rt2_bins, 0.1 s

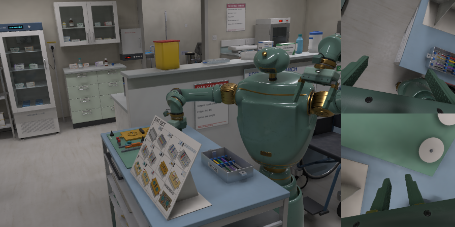R 445 -359 96, 2 0 -100, -100 -6 -2, 28. L 477 262 389, 41 -18 -89, -38 -93 1, 110. Base. Camera 1574 504 679, -75 -60 -29, -61 79 -5

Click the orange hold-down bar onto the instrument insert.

0 129 109 128 128 129 147 191 128 128 128 128 128 128 0 128 128 128
